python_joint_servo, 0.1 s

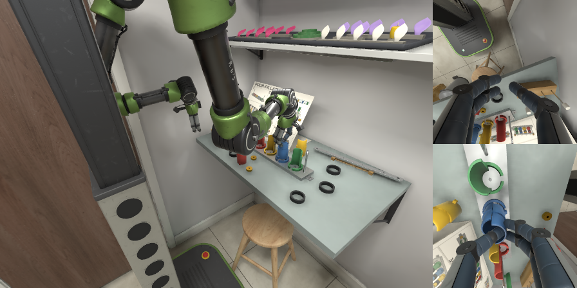R joints -23 11 83 -8 -59 -154, 548 -16 978, -9 12 -99, -100 -2 9, 0, tips 0 -7 144, 12 6 146, -12 5 146. L joints -9 -39 133 -41 -77 -103, 271 269 1035, 10 3 -99, 45 89 7, 13, tips 0 15 146, 12 -15 147, -12 -14 147. Torso joints 842. Base. Camera -102 -568 1484, 42 74 -52, 84 -53 -8
right.servo_j([-0.398, 0.190, 1.442, -0.142, -1.028, -2.680])
right.gripper.move(0.000)
right.move_thumb(0.000, -0.007, 0.144)
right.move_index(0.012, 0.006, 0.146)
right.move_middle(-0.012, 0.005, 0.146)
left.servo_j([-0.160, -0.678, 2.315, -0.722, -1.350, -1.797])
left.gripper.move(0.013)
left.move_thumb(0.000, 0.015, 0.146)
left.move_index(0.012, -0.015, 0.147)
left.move_middle(-0.012, -0.014, 0.147)
torso.move(0.842)
base.move(0.000, 0.000, 0.000)

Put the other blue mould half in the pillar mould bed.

right.servo_j([-0.396, 0.194, 1.424, -0.143, -1.016, -2.677])
right.move_thumb(0.000, 0.003, 0.139)
right.move_index(0.012, -0.001, 0.143)
right.move_middle(-0.012, -0.003, 0.142)
left.gripper.move(0.012)
